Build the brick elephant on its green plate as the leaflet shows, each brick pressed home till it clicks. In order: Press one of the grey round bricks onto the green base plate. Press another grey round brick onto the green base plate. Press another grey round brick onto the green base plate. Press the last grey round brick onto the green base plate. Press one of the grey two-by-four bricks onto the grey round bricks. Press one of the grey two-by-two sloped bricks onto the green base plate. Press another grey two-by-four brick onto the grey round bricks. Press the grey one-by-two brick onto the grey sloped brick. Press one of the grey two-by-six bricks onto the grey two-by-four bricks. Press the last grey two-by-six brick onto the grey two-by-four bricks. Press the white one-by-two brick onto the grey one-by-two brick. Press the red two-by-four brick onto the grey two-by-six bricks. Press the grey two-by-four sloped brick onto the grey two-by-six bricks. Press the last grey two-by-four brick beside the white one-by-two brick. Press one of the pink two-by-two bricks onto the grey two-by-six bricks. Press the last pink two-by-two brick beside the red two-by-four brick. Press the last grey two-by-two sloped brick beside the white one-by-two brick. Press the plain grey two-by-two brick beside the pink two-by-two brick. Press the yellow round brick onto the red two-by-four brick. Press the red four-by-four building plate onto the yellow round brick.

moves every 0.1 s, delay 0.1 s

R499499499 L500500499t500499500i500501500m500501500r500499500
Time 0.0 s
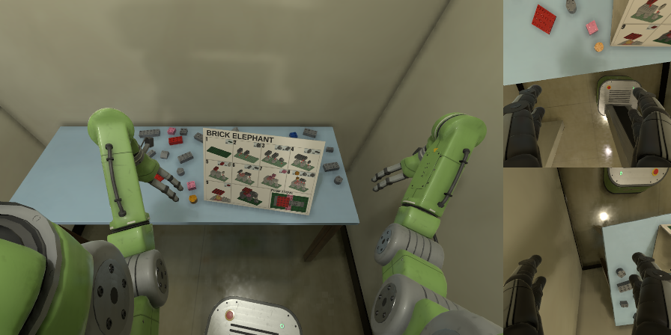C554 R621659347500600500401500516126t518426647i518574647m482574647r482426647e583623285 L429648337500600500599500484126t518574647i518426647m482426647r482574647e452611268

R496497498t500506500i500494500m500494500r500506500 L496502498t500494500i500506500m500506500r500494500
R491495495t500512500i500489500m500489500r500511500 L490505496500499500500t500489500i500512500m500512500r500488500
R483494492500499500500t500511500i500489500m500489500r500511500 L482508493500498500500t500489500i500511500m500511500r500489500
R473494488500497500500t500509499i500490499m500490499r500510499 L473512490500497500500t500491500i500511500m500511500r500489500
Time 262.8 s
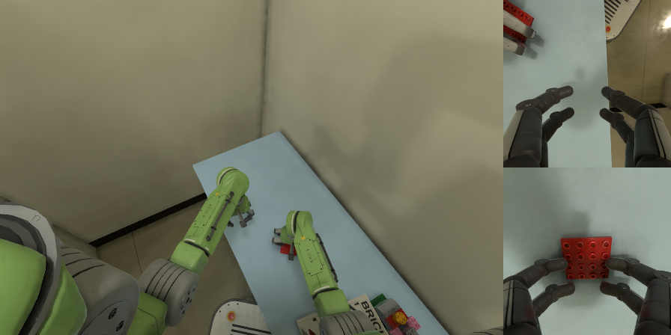C554 R541733326502600509402500518047t518468632i518531631m482524629r482476629e552645248 L489703338500600500406500465040t519528646i518472646m482473646r482528646e461627267

R500498499
R500496499
R500494500
R501493499500499500500
R505493495500498500500
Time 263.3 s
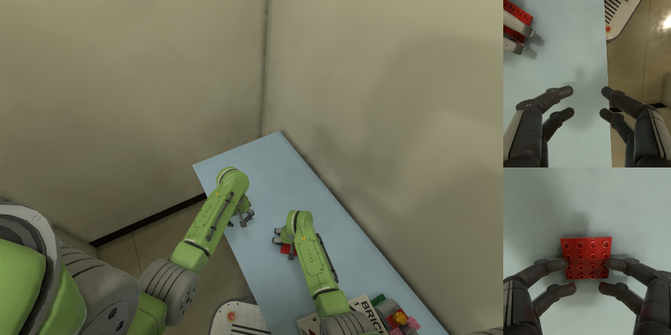C554 R541731326502600509402500518047t518468631i518531631m482523629r482477629e552645247 L489703338500600500406500465040t519528646i518472646m482473646r482528646e461627267

R510494491500497500500
R517492486500495500500
R524489480500493500500
R531485475500492500500
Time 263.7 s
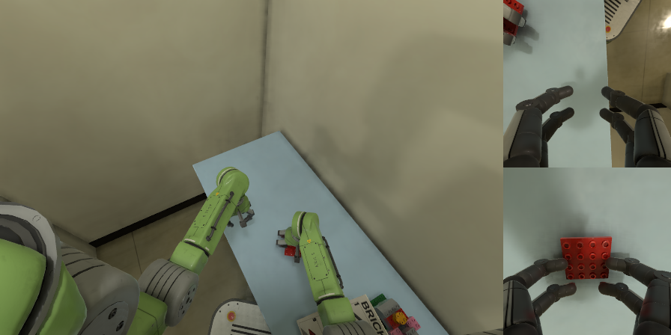C554 R545728322501600509401500513047t518468631i518531631m482523629r482477629e553645242 L489703338500600500406500465040t519528646i518472646m482473646r482528646e462627267

R535483471500491499500
R537482470500489499500
R539481471499489499500
R539481471499489499500
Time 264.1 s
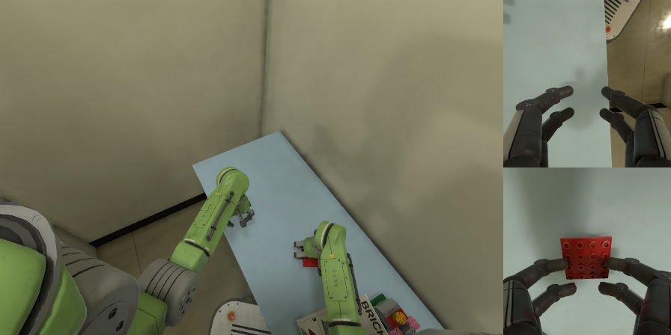C554 R560721311499600510400499499047t518468631i518531631m482523629r482477629e553644229 L488703339500600500406500465040t519528646i518472646m482473646r482528646e461627268

R539481471499489499500
R539481471500490499500
R539482471500490499500
R538482470499489499500
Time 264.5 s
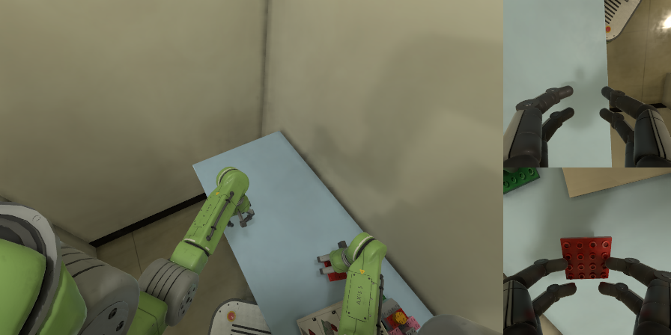C554 R577713299497599510402499482047t518468631i518531631m482523629r482477629e547641223 L488703339500600500406500465040t519528646i518472646m482473646r482528646e461627268

R538482469499489498500
R538484468499489498500
R538486467499489499500
R537488465499490500500
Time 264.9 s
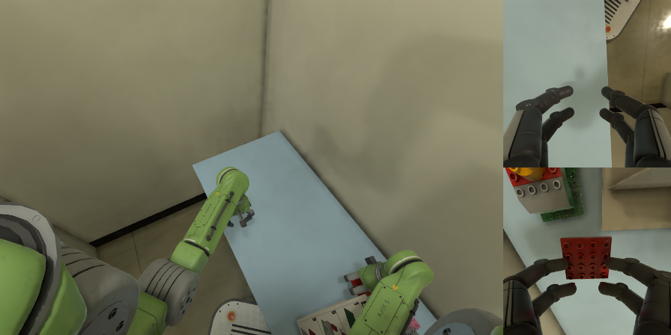C554 R594705286497599510406500466047t518468631i518531631m482523629r482477629e541639226 L489703339500600500406500465040t519528646i518472646m482473646r482528646e461627268

R535490465499492499500
R531492468
R525495473499499499500
R517497480
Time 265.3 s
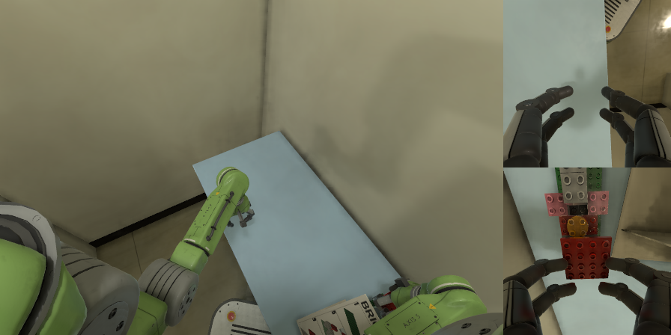C554 R608701271496599509410501456047t518468631i518531631m482523629r482477629e541639232 L488703339500600500406500465040t519528646i518472646m482473646r482528646e461627268

R511499486
R506499492
hold
hold
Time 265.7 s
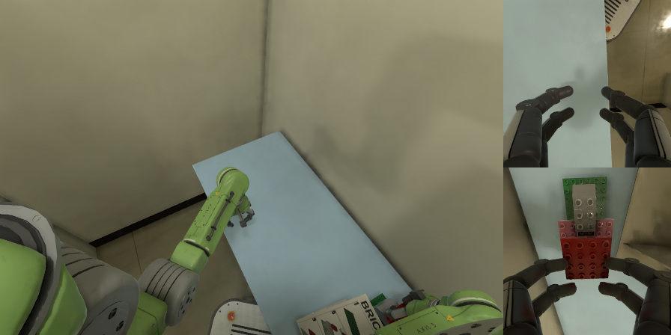C554 R614700265496600509410501456047t518468631i518531631m482523629r482477629e543639235 L488703339500600500406500465040t519528646i518472646m482473646r482528646e461627268

hold
R500501500499499501500
R500503500
R499507500
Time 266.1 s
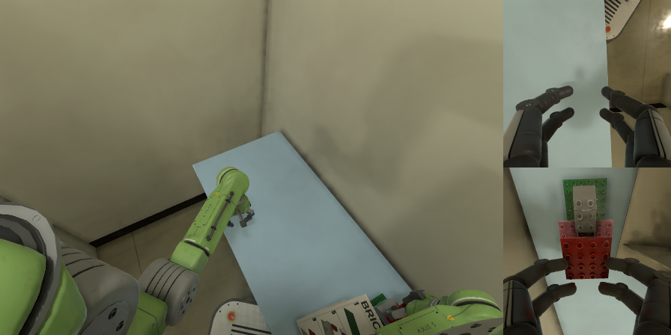C554 R614700265496600508411500455047t518468631i518531631m482523629r482477629e544639235 L489703339500600500406500465040t519528646i518472646m482473646r482528646e461627268

R499511499
R500510499
R500508499
R499506500
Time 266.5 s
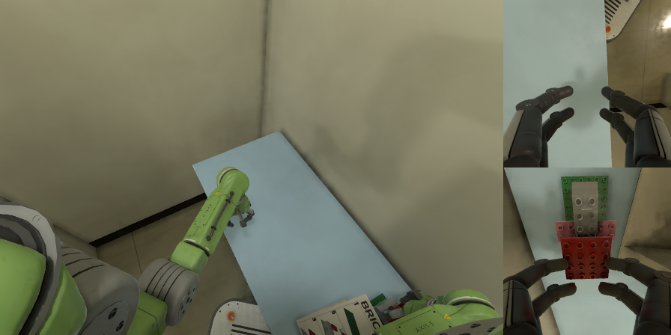C554 R614704265495600508411499455047t518468631i518531631m482523629r482477629e544639235 L488703339500600500406500465040t519528646i518472646m482473646r482528646e461627268

R499504500
hold
R499500499
hold
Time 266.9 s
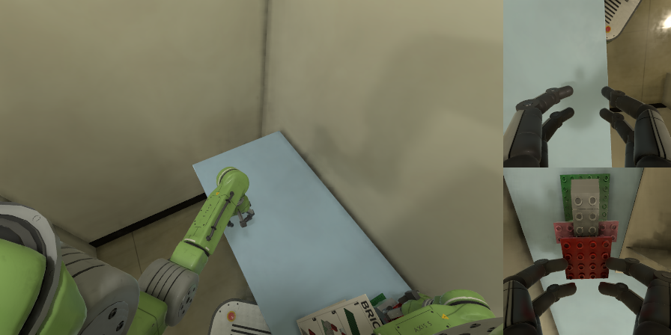C554 R614706265495600508411499455047t518468631i518531631m482523629r482477629e545640235 L488703339500600500406500465040t519528646i518472646m482473646r482528646e461627268

hold
R499503499
R498506498
R497508498
R496511498
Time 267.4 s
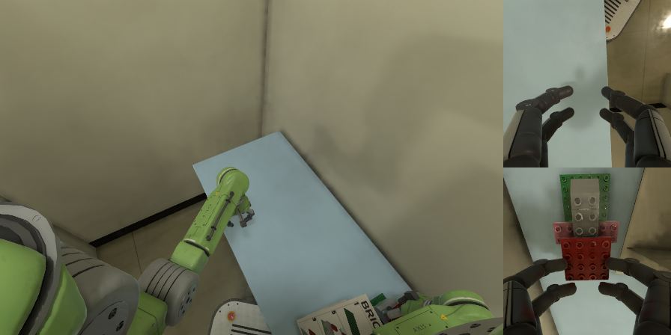C554 R614707265496600508411500455047t518467630i518531630m482523629r482477629e545640235 L489703339500600500406500465040t519528646i518472646m482473646r482528646e462627268

R496512498
R495513498
R495513497
R496512498
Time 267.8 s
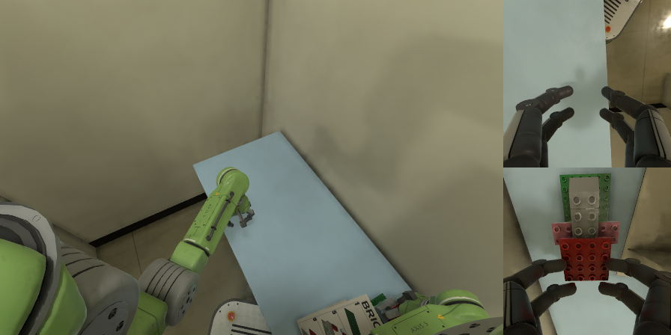C554 R615708265498600507411501455048t518466629i518531628m482523629r482477629e545640235 L489703339500600500406500465040t519528646i518472646m482473646r482528646e462627268

R497507498
R498502498
R500500499
R500498499
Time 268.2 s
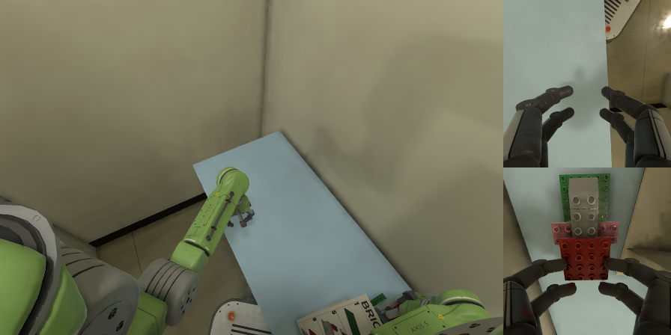C554 R614708265497600507411500455048t518467630i518530629m482523629r482477629e544640235 L489703339500600500406500465040t519528646i518472646m482473646r482528646e461627268

hold
hold
R500499499t500503499i500495499
Rt500501500i500498500
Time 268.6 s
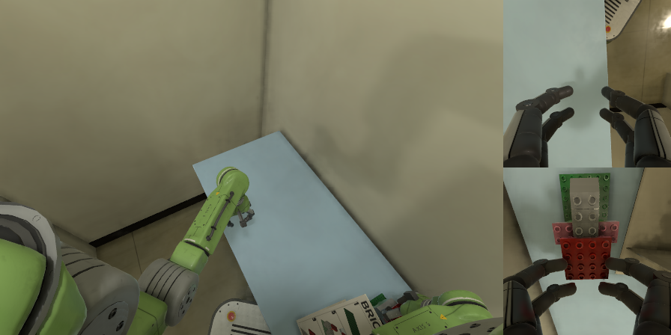C554 R614707265496600508411499455047t518468631i518531630m482523629r482477629e544640235 L488703339500600500406500465040t519528646i518472646m482473646r482528646e461627268

R500499499t500499501i500501500m500501500r500499500
Ri500502501m500502500r500498500
R500497499t500498503i500503502m500503500r500497500
R500495499t500496505i500503504m500503500r500497500
R499491499t500499502i500501502m500506502r500494502
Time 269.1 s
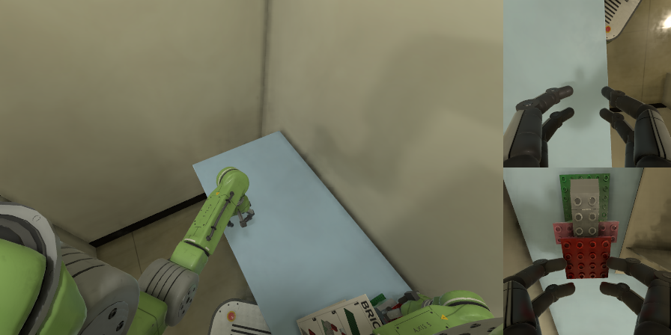C554 R614707265495600508411499455051t518466633i518533632m482525629r482475629e544640235 L488703339500600500406500465040t519528646i518472646m482473646r482528646e461627268

R499487499t500501499m500508504r500492504
R498480498
R498472495
R496469490m500502501
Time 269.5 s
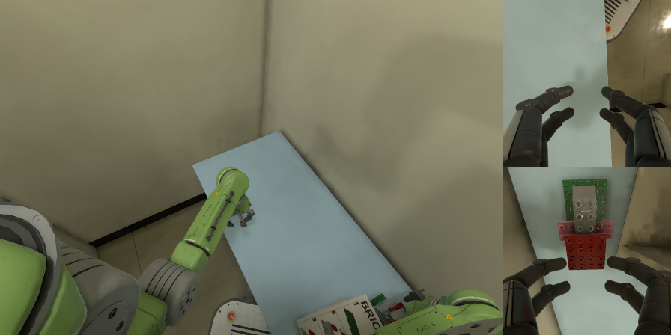C554 R613699265496600508411500455052t518466633i518534634m482533632r482467632e544639235 L488703339500600500406500465040t519528646i518472646m482473646r482528646e461627268

R494470485
R492474481
R492480479
R493488482
